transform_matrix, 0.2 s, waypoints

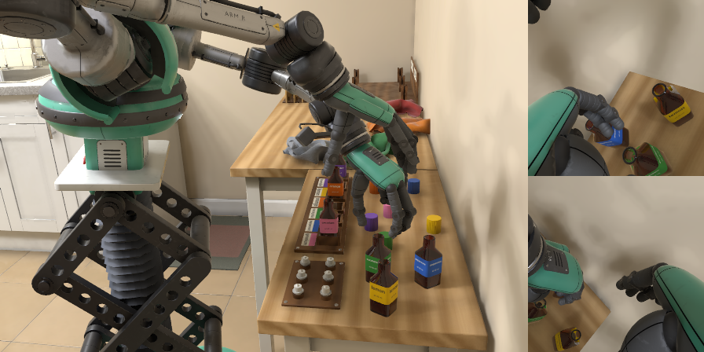R 407 -332 253, 0 1 -100, 100 -1 0, 96, tips 15 -12 123, 21 106 124, 4 106 125, -13 107 122, -28 104 102. L 450 -259 114, 0 0 -100, -67 74 0, 50, tips 14 -15 125, 23 -79 125, 6 -79 125, -10 -40 66, -22 -40 59. Camera 199 -1050 524, 7 93 -35, 99 -10 -7
right matrix: 0.008 1.000 -0.005 0.407 1.000 -0.008 0.007 -0.332 0.007 -0.005 -1.000 0.253; gripper: 0.096; thumb: 0.015 -0.012 0.123; index: 0.021 0.106 0.124; middle: 0.004 0.106 0.125; ring: -0.013 0.107 0.122; little: -0.028 0.104 0.102
left matrix: -0.740 -0.672 0.001 0.450 -0.672 0.740 0.003 -0.259 -0.003 0.001 -1.000 0.114; gripper: 0.050; thumb: 0.014 -0.015 0.125; index: 0.023 -0.079 0.125; middle: 0.006 -0.079 0.125; ring: -0.010 -0.040 0.066; little: -0.022 -0.040 0.059

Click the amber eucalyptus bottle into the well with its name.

right matrix: 0.007 1.000 -0.005 0.407 1.000 -0.007 0.007 -0.332 0.007 -0.005 -1.000 0.253
left matrix: -0.734 -0.679 0.000 0.449 -0.679 0.734 0.003 -0.259 -0.003 0.002 -1.000 0.088; thumb: 0.015 -0.014 0.125; index: 0.023 -0.080 0.126; middle: 0.006 -0.079 0.126
